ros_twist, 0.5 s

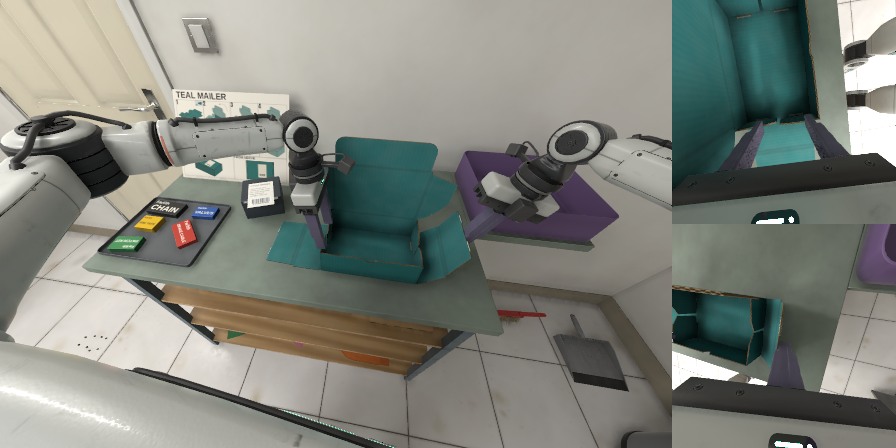R 540 -191 101, -2 28 -96, 7 -96 -28, 0. L 507 139 81, -1 -15 -99, -100 -7 2, 76. Base. Head 14 47. Camera 144 19 513, 66 16 -73, 24 -97 0

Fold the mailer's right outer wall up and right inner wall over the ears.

right_twist: {linear: {x: -0.001, y: 0.010, z: 0.017}, angular: {x: -0.13, y: -0.03, z: 0.00}}
right_gripper: {position: 0.000}
left_twist: {linear: {x: 0.000, y: 0.000, z: 0.000}, angular: {x: 0.00, y: 0.00, z: 0.00}}
left_gripper: {position: 0.076}
cmd_vel: {linear: {x: 0.000, y: 0.000}, angular: {z: 0.000}}
head: {pan: 0.00, tilt: 0.00}
